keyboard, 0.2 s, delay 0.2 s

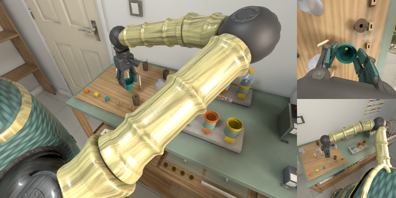R -131 520 666, 1 100 0, -74 1 -67, 57. Camera 627, -3 70 71, 100 5 0

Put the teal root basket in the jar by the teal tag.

> d37 r6 s25 x4
